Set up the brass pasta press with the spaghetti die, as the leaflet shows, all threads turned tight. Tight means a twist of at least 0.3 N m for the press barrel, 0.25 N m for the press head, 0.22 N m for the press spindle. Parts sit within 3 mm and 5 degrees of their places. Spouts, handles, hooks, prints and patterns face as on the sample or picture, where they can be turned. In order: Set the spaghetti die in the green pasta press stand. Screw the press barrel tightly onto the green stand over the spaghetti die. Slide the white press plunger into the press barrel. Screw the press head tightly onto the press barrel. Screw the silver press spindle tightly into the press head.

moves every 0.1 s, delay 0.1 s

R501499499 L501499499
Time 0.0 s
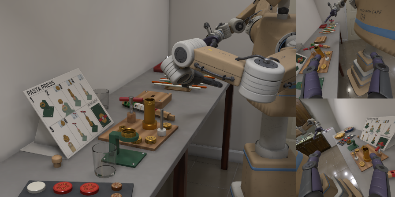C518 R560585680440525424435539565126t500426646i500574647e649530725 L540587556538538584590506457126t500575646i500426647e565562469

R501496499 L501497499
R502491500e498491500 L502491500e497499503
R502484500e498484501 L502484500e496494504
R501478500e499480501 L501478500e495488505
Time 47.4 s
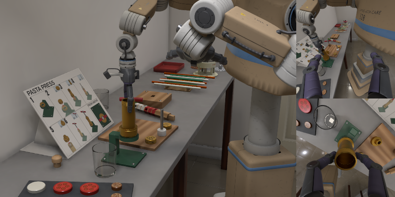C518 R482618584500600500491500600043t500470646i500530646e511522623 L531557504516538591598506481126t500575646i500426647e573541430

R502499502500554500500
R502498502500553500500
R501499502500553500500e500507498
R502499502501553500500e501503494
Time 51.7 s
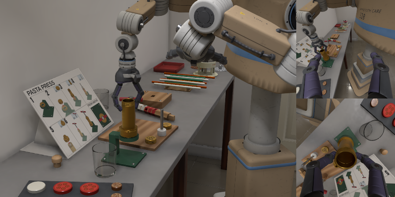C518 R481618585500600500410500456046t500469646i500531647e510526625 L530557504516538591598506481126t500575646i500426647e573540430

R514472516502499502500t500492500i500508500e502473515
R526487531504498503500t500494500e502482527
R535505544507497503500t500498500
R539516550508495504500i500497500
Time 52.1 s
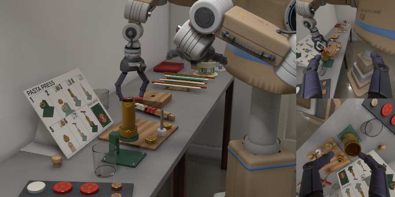C518 R489609593495600504411497454068t500460646i500545646e512517638 L531557504516538591598506481126t500575646i500426647e573540430

R540522553510495503500i500489500
R539524552511495503500i500486501e501506512
R537519548510495504500i500495500e501502505
R535518544508495503500e501509508
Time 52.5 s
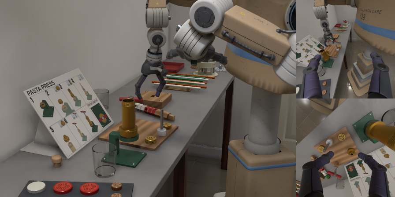C518 R505618615487598517415498447061t500461646i500539646e513519646 L530557505516538591598506481126t500575646i500426647e573540430

R531519539507497502500e500516509
R521519530504498501500
R511519521502499500500
R505515513
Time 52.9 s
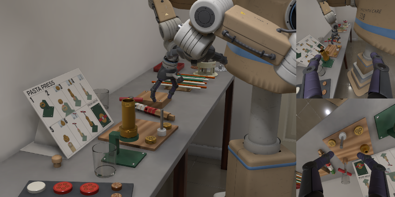C518 R516625629483596523418499443061t500461646i500538646e513524650 L531557504516538591598506481126t500575646i500426647e573540430

R501510507e502512505
R501505503e501509504 Le498499501
hold
R501499500500500501500
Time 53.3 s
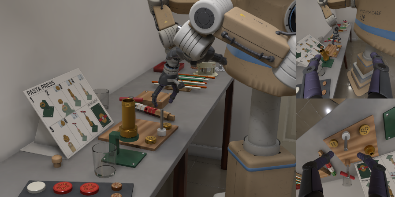C518 R517630632483596524418500443061t500461646i500538646e514530653 L530556505516538591598506481126t500575646i500426647e573540430

hold
hold
hold
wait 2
R501499499
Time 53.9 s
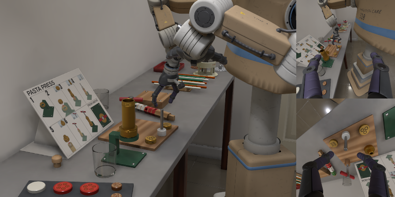C518 R517631632483596524418500443061t500461646i500538646e514530653 L531557505516538591598506481126t500575646i500426647e573540430

hold
hold
hold
R500504502t500512500i500488500
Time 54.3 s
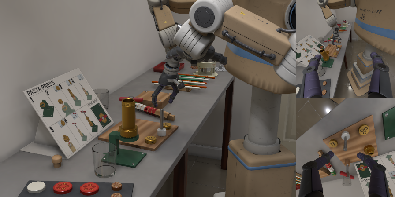C518 R517631632483596524418500443061t500461646i500538646e514530652 L531557505516538591598506481126t500575646i500426647e573540430

R499509504
R499513505t500512500i500488500
R499514504t500507500i500492500
R500512503t500509498i500487497
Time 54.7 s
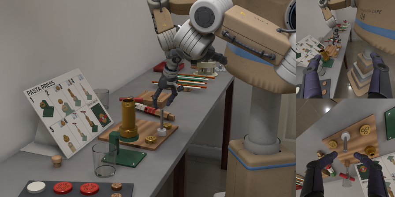C518 R516635633483596524418500443039t500472646i500528647e514533653 L531557505516538591598506481126t500575646i500426647e573540430

R500507502t500504500i500496500
R501503502t500506499i500491498
Rt500517494i500476490
Rt500504499i500494499
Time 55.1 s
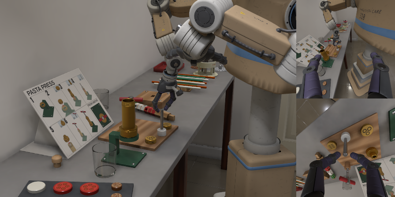C518 R516639634483596524418500443020t500481645i500518645e515536654 L531557505516538591598506481126t500575646i500426647e573540430

Rt500496502i500507503
Rt500492503i500511504
Ri500510503
Rt500503501i500497501
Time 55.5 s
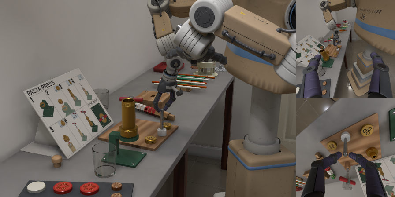C518 R516639634483596524418500443023t500480646i500519646e515536654 L531557505516538591598506481126t500575646i500426647e573540430

R501499500500501500500t500505500i500495500
Rt500506500
Rt500506500i500494500
Rt500506500i500495500
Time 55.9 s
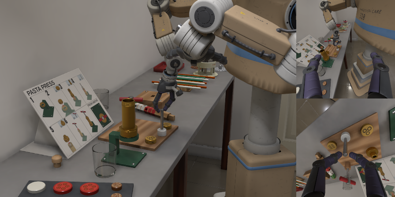C518 R515639634483596524417500444015t500484646i500516647e515536654 L531557505516538591598506481126t500575646i500426647e573540430

Rt500506500i500495500
Rt500502499i500498499
Rt500507496i500489495
Rt500512494i500481491
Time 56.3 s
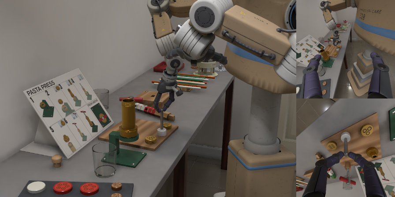C518 R516639634483596524417500444009t500488646i500513647e515536654 L531557505516538591598506481126t500575646i500426647e573540430

Rt500515492i500477488
hold
R502498501t500514493i500478489
R502492501t500514494
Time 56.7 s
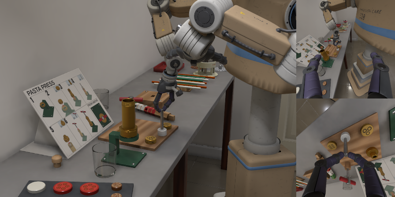C518 R516639634483596524417500444006t500489645i500512646e515536654 L531557505516538591598506481126t500575646i500426647e573540430

R501484501500499500500
R501472500500496499500
R500459498499492499500
R495452491499486498500e503460505
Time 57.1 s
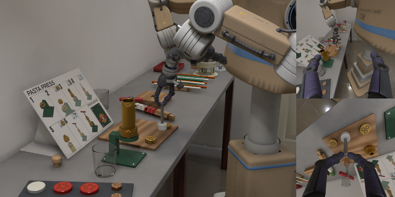C518 R515627633482596522421500438006t500489646i500512646e515527657 L531557505516538591598506481126t500575646i500426647e573540430

R489449482499480498500
R482453472499476498500
R478459465499473498500e505464490
R476462462499471499500e505465486
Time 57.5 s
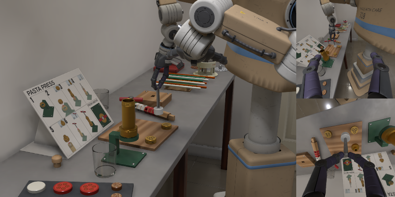C518 R507607622479597514448500415006t500489646i500512646e517510655 L531557505516538591598506481126t500575646i500426647e573540430

R477462462499470500500e506471489
R477463462499470501500e505478490
R476464463499470502500e505481488
R475463462500472502500e503483485
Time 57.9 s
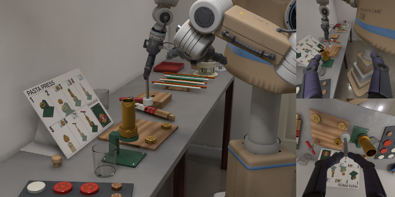C518 R496591605474597502491499400006t500489646i500512646e520499650 L531557505516538591598506481126t500575646i500426647e573540430

R476464463500476503500e502486482
R478467464500481503500e502487479
R480472468500487503500e501490477
R486486476500493502500e498497479
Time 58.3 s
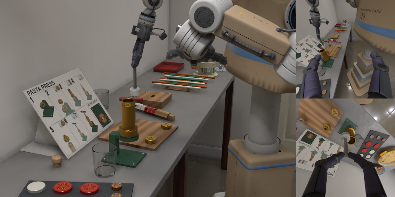C518 R485578589472596495519500402006t500489646i500512646e521493641 L531557504516538591598506481126t500575646i500426647e573540430

R490498483499497501500e496503483
R495505492e496506489
R499507499e497506495
R501504502
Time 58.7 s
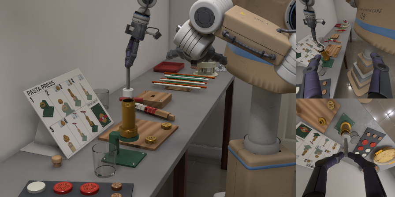C518 R482579584471596494522500402006t500489646i500512646e519494636 L530557504516538591598506481126t500575646i500426647e573540430

R501501502
hold
hold
hold
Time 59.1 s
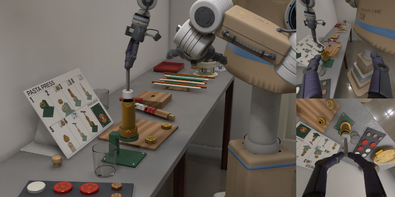C518 R482580584471596493522500402006t500489646i500512646e519494636 L531557504516538591598506481126t500575646i500426647e573540430

hold
R502499502
R502499503
hold
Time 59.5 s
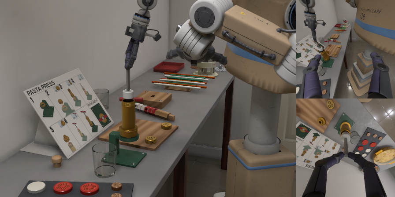C518 R482580584471595493522500402006t500489646i500512646e519494636 L531557504516538591598506481126t500575646i500426647e573540430

hold
hold
R501500501
R501502502
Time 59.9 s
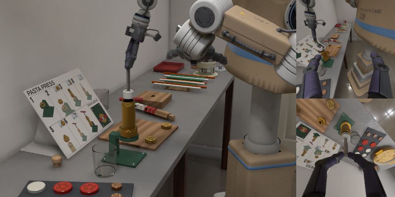C518 R482580584471595493522500402006t500489646i500512646e519494637 L531557504516538591598506481126t500575646i500426647e573540430

R501504502
R502505502
R502504502
R501504502
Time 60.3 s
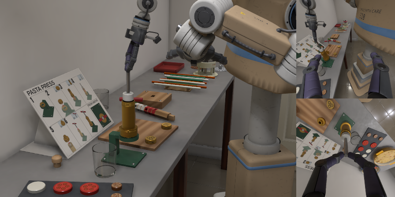C518 R482583584471596493522500402006t500489646i500512646e518496637 L531557504516538591598506481126t500575646i500426647e573540430

R501503501500499500500
R501501501
R502500501500500500500
hold
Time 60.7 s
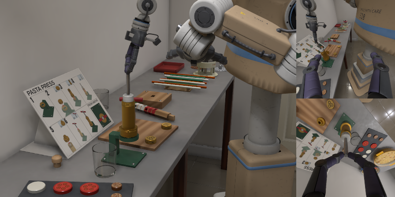C518 R482584584471596493522500403006t500489646i500512646e518497637 L531557504516538591598506481126t500575646i500426647e573540430

hold
R501498502
hold
R501502502
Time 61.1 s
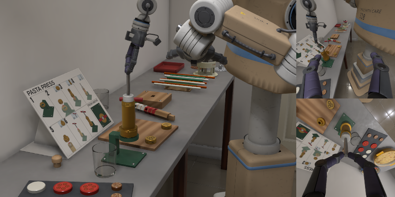C518 R482584584471596493522500403006t500489646i500512646e518497637 L531557504516538591598506481126t500575646i500426647e573540430

R502509501
R502517501
R501525501
R501530502
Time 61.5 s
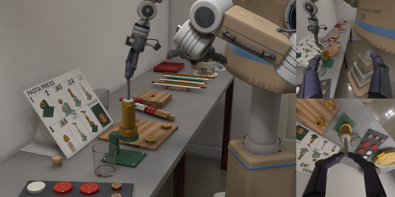C518 R482592584471596494522500403006t500489646i500512646e516502636 L531557504516538591598506481126t500575646i500426647e573540430

R501531502
R502529501e494518494
R502527502e495516494
R502521502
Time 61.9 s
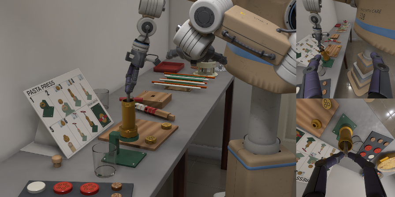C518 R482605584472596494522500403006t500489646i500512646e513509634 L531557504516538591598506481126t500575646i500426647e573540430

R501514501 L502499502
R501507501
R502503502
hold
